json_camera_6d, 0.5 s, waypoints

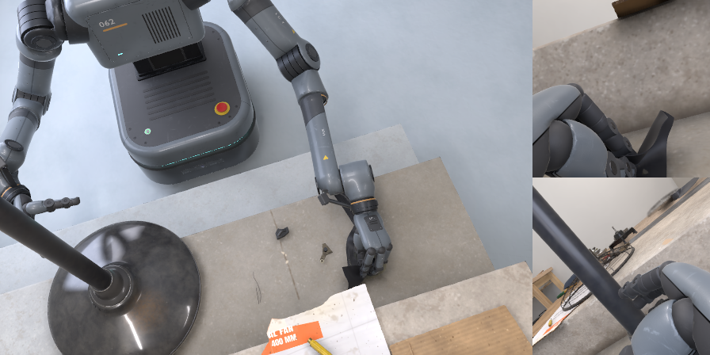R -435 105 1210, 99 10 2, -8 87 -49, 96, tips 17 -13 122, 29 106 124, 6 107 125, -18 107 121. L 232 218 1292, -3 90 44, -38 -42 82, 0, tips 16 -40 124, 24 -50 125, 6 -47 123, -14 -43 56. Camera 1302, -12 -42 -90
{"right": {"position": [-0.435, 0.105, 1.210], "rotation": [0.064, -0.490, -0.869, -0.077, 0.866, -0.494], "gripper": 0.096, "thumb": [0.017, -0.013, 0.122], "index": [0.029, 0.106, 0.124], "middle": [0.006, 0.107, 0.125], "ring": [-0.018, 0.107, 0.121]}, "left": {"position": [0.232, 0.218, 1.292], "rotation": [-0.924, 0.143, -0.355, -0.381, -0.421, 0.823], "gripper": 0.000, "thumb": [0.016, -0.040, 0.124], "index": [0.024, -0.050, 0.125], "middle": [0.006, -0.047, 0.123], "ring": [-0.014, -0.043, 0.056]}}

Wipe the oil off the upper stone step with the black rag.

{"right": {"position": [-0.436, 0.105, 1.211], "rotation": [0.064, -0.489, -0.870, -0.077, 0.867, -0.493], "gripper": 0.096, "thumb": [0.017, -0.013, 0.122], "index": [0.029, 0.106, 0.124], "middle": [0.006, 0.107, 0.125], "ring": [-0.018, 0.107, 0.121]}, "left": {"position": [0.257, 0.247, 1.276], "rotation": [-0.925, 0.139, -0.354, -0.378, -0.423, 0.823], "gripper": 0.000, "thumb": [0.021, -0.071, 0.109], "index": [0.023, -0.031, 0.116], "middle": [0.006, -0.034, 0.116], "ring": [-0.013, -0.043, 0.056]}}
